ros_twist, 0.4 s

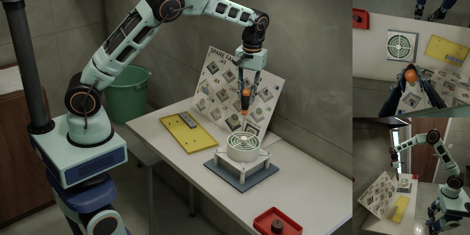R 570 -156 255, -1 1 -100, -39 92 1, 29. Base. Camera -381 -992 955, 51 67 -54, 80 -61 0

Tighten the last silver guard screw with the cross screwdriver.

twist: {linear: {x: 0.000, y: -0.002, z: 0.000}, angular: {x: 0.00, y: 0.00, z: -2.24}}
gripper: {position: 0.001}
cmd_vel: {linear: {x: 0.000, y: 0.000}, angular: {z: 0.000}}
